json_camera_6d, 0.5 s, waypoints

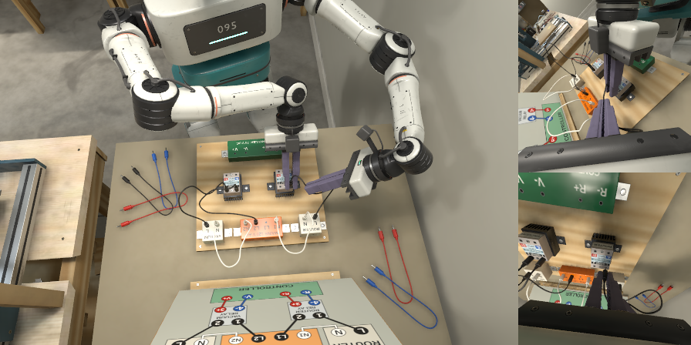R 87 30 898, 6 84 54, 100 -7 0, 10. L 134 39 843, -69 28 67, 41 -60 68, 2. Base. Camera 930, -2 -40 -91
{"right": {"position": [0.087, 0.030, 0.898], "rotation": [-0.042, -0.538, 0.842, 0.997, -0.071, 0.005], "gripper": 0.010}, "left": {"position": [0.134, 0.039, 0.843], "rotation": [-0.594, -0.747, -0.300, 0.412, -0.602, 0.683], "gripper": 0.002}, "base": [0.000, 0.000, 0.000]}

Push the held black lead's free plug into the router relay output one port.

{"right": {"position": [0.087, 0.036, 0.911], "rotation": [-0.051, -0.539, 0.841, 0.997, -0.079, 0.009], "gripper": 0.000}, "left": {"position": [0.134, 0.039, 0.843], "rotation": [-0.593, -0.747, -0.301, 0.412, -0.603, 0.683], "gripper": 0.000}, "base": [0.000, 0.000, 0.000]}
